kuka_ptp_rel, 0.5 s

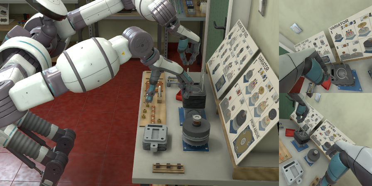R joints -11 106 68 101 100 -70 7, 720 -446 285, 0 0 -100, 94 34 0, 111, tips 21 -8 153, 30 124 155, 6 124 155. L joints 150 12 -95 84 77 -96 94, 814 -110 267, -1 0 -100, -91 -41 1, 0, tips 21 -46 153, 24 -72 155, 9 -55 79. Torso joints 274. Base. Camera 686 -1513 896, -5 87 -49, 100 5 -1

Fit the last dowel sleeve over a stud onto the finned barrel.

R: PTP_REL {A1 -0.10, A2 0.02, A3 -0.04, A4 -0.15, A5 0.06, A6 0.08, A7 -0.13}
L: PTP_REL {A1 -0.47, A2 -0.26, A3 -0.08, A4 -0.39, A5 -0.34, A6 0.14, A7 0.58}
L: GRIP(0.1)
